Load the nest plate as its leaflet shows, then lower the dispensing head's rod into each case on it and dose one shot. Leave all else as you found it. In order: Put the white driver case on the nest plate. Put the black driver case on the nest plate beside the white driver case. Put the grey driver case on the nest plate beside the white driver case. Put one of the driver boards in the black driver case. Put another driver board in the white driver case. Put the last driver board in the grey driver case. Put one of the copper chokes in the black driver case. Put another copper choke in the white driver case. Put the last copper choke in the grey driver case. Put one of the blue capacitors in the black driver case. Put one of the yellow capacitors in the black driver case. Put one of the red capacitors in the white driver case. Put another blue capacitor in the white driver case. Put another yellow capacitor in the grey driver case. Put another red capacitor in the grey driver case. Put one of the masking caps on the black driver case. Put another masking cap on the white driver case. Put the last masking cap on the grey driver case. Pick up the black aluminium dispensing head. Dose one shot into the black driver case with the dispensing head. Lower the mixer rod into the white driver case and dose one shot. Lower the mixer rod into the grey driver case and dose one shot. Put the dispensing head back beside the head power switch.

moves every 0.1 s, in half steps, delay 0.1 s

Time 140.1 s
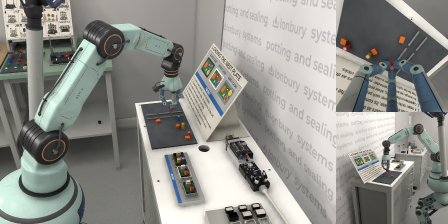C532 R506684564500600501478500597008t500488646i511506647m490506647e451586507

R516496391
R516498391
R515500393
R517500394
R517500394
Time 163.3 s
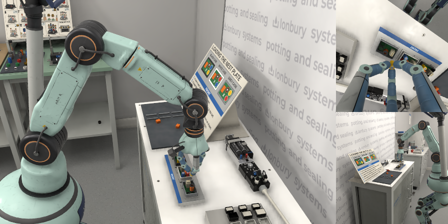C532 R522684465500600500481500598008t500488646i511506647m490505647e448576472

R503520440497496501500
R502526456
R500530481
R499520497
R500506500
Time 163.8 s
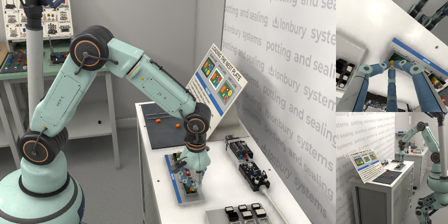C532 R523690455500600499477501597008t500488646i511506647m490505647e452579469

hold
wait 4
R500502500
R500506500
R502508501503500499500
R502510501
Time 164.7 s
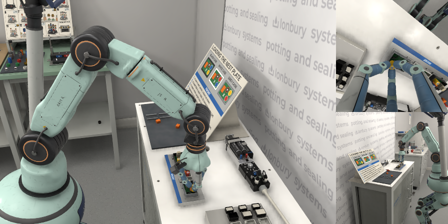C532 R523691455500600499478501597008t500488646i511506647m490505647e452579469

R500510500
R500510500t500505498m507498497
R502508501
R502508501
R500508500
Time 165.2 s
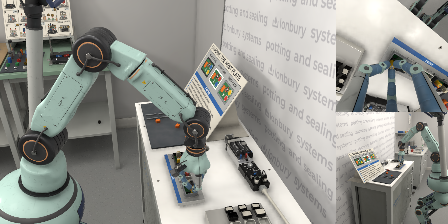C532 R523693455500600500478500597008t500488646i511506647m490506647e454580468

R500508500
R500504500
R500500500
hold
hold
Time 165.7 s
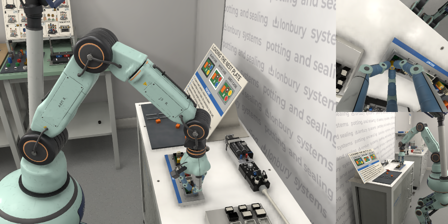C532 R523694455500600500478500597008t500488646i511506647m490506647e454580468

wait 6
Rt500502499i496499499m503499499
Rt500499500i499500500m501500500
Rt500498500i502501500m498501500
Rt500496500i503502500m496502500
Rt500495500i505503499m494503500
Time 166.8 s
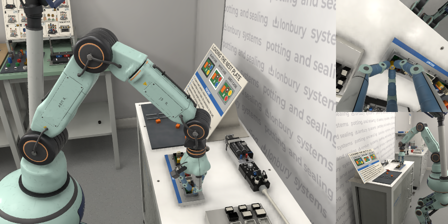C532 R523694455500600500478500597010t500487647i512507648m489506647e454580468

Ri503502499m494503499
Rt500498500
Rm498501500
R500490500m501500500
R500472500
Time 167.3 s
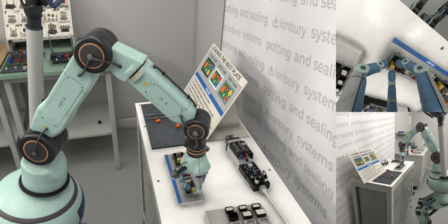C532 R523694455500600500478500597021t500482646i516509647m483509646e454580468

R500460514
R499460538
R501468565500494500500
R502482588500484500500
R503492602500480500500
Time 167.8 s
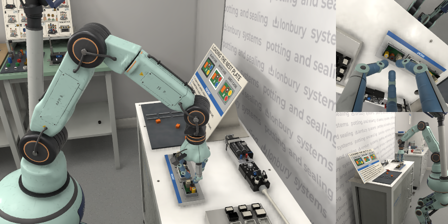C532 R523686463501600500476500597020t500482646i516509647m484509646e450577471

R502498606502482501500
R499500607502484501500
R500500605502484501500
R501500608500484500500
R503502609500484500500
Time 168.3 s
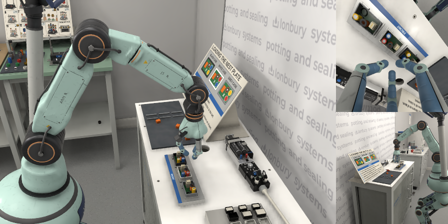C532 R524684494500600500459500591020t500482646i516509647m484509646e450578481

R501502608502484501500
R501500608502484501500
R502502599503482499500
R502504585503480499500
R501510575502482501500
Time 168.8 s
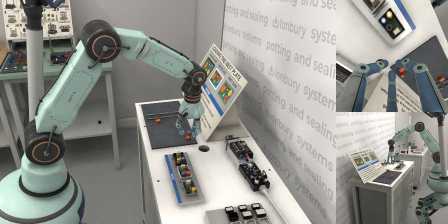C532 R524685522500600499445500583020t500482646i516509647m484509646e454583491

R501516572
R499522559
R499526538501500498500
R500522519
R500512507
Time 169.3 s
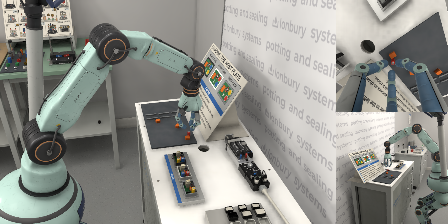C532 R524689537500600499440500580020t500482646i516509647m484509646e458587497

hold
hold
hold
hold
R503506499500506500500t500494500i505503500m495503500
R504514501500512500500
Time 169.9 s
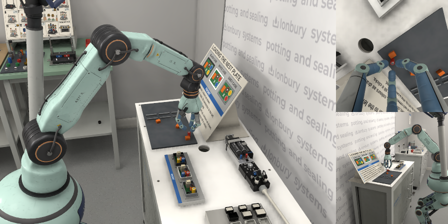C532 R524691538500600500440500580020t500482646i516509647m484509646e458588498

R504522501500512500500
R502524501
R500522500
R500518500
R500512500
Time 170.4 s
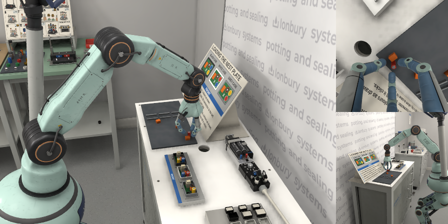C532 R525697538500600500445500584031t500476646i521512647m480512646e460590499

hold
R500500500
hold
Rt500505500i496498500m503498500
hold
Rt500505500i496498500m503498500
Rt500505500i495498500m504498500
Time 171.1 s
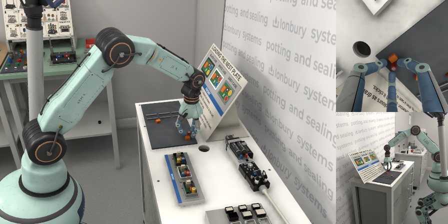C532 R525698538500600500445500584026t500480646i519511647m481511646e461591499

Rt500505500i496498500
Rt500505500i496497500m504498500
Rt500505500i496497500m504498500
Rt500505500i495497500m504498500
Rt500505500i495497500m504498500
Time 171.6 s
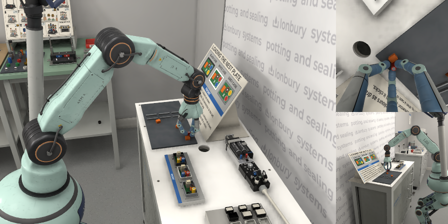C532 R525698538500600500445500584013t500487647i513507647m486508646e461591499

Rt500505500i499500499m499500500
Rt500505500i500501499
Rt500502498i494497497m505497497
Rt500502497i491495496m509495496
Rt500501498
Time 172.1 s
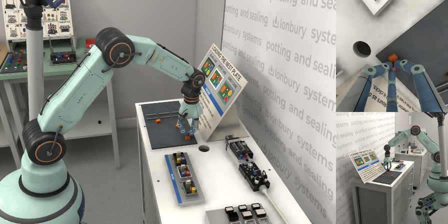C532 R525698538500600500445500584008t500493647i512507647m486508647e461591499

R500498500t500503499m508498497
R500482500i493498497
R499462497
R498446484t500503498
R498440470500502500500
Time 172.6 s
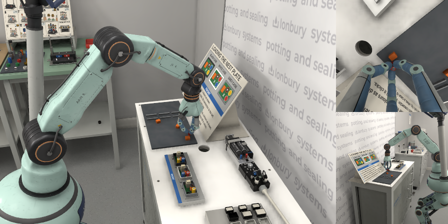C532 R525694538500600500445500584007t500492646i511505647m487507646e460589499

R497458457500510500500
R496478452499520502500
R496490455499530502500
R497494460500534500500
R497496460500536500500
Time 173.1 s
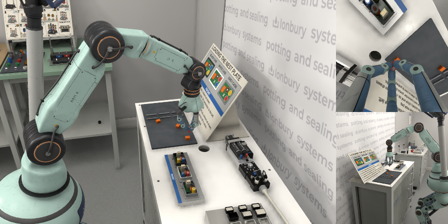C532 R524684526500600500461500592007t500492646i511505647m487507646e454582491

R496496455499536502500
R495498449499536502500
R496500445500536500500
R496500440500538500500
R496500437498538499500
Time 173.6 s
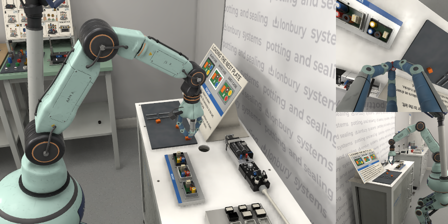C532 R523683514500600501490499600007t500492646i511505647m487507646e451580487

R496500437497536501500
R494500436499536502500t500502499i492499497
R494500436500536500500
R494500439498536499500
R494498439497536501500m508499497
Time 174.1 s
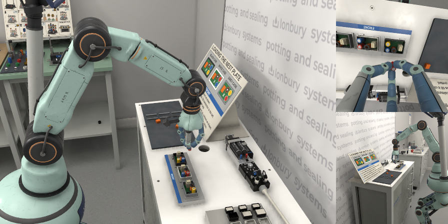C532 R521684497500600501525499597007t500492646i511505647m487507646e448577481

R496500437499536502500
R496500437500536500500
R496500437500536500500
R496500440498536499500
R495500442497536501500
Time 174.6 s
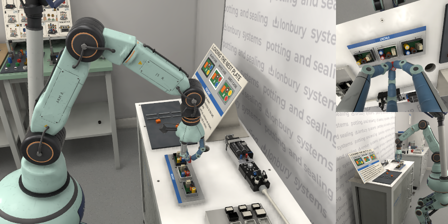C532 R520683480500600501556500583007t500492646i511506647m487507647e446576476

R495500449499536502500
R496502455500536500500
R496504459498538499500
R497502465498536499500
R499502473499532502500
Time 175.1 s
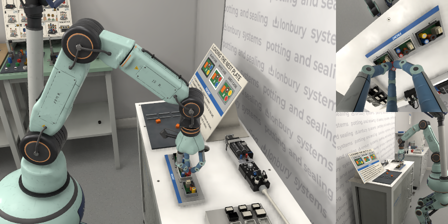C532 R519684466500600500581500559007t500492646i511506647m487507647e446575472

R499504473499526502500
R496510459500514500500
R495518446
R497526460t500501500
R499530483
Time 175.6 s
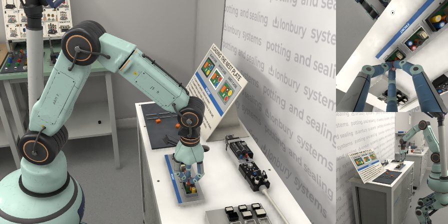C532 R518686456500600500591500542007t500492646i511506647m487507647e447576469

R499520497
R500506500t500502499
hold
hold
hold
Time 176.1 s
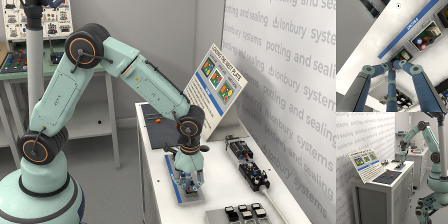C532 R518690453500600500590500543007t500492646i511506647m487507647e449577468

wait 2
R500502500
R499506502501500498500
R499508502503500499500
R498506499504500498500
R498508499
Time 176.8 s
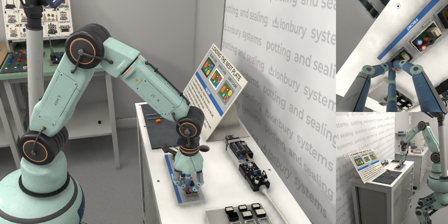C532 R518691454500600502590499543007t500492646i511506647m487507647e449577468

R499508502503500499500
R499508502503500499500
R500508500
R500508500
R500508500
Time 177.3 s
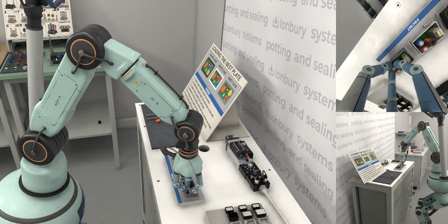C532 R518694454501600503590497543007t500492646i511506647m487507647e450578468

hold
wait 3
Rt500501499i496499498m504499498
Rt500499500i499500500m501500500
Rt500498500i502501500m498501500
Rt500496500i504502500m496502500
